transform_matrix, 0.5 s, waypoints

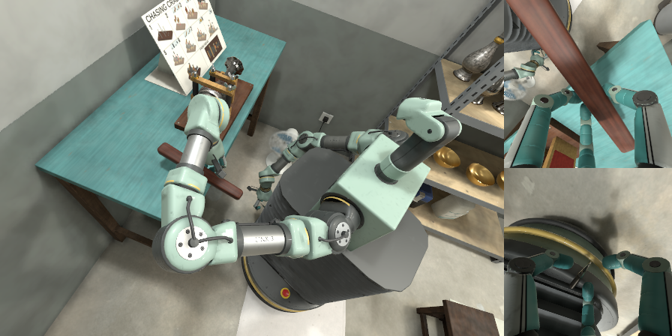R 305 -61 248, -25 6 -97, -10 -99 -4, 46, tips 0 -31 133, 27 15 133, -27 16 133. L 408 303 883, 0 0 -100, -22 98 0, 27, tips 0 33 147, 11 -11 142, -11 -11 143. Base. Camera 117 571 1522, 27 -50 -83, -71 -68 18
right matrix: 0.964 -0.096 -0.249 0.305 -0.082 -0.995 0.064 -0.061 -0.254 -0.041 -0.966 0.248; gripper: 0.046; thumb: 0.000 -0.031 0.133; index: 0.027 0.015 0.133; middle: -0.027 0.016 0.133
left matrix: -0.976 -0.216 -0.003 0.408 -0.216 0.976 -0.001 0.303 0.003 0.000 -1.000 0.883; gripper: 0.027; thumb: 0.000 0.033 0.147; index: 0.011 -0.011 0.142; middle: -0.011 -0.011 0.143
base: 0.000 0.000 0.000

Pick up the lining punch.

right matrix: 0.975 -0.043 -0.219 0.285 -0.037 -0.999 0.030 -0.059 -0.220 -0.021 -0.975 0.249
left matrix: -0.976 -0.216 -0.001 0.408 -0.216 0.976 0.001 0.303 0.001 0.001 -1.000 0.884; gripper: 0.011; thumb: 0.000 0.002 0.132; index: 0.015 0.007 0.138; middle: -0.013 0.009 0.138
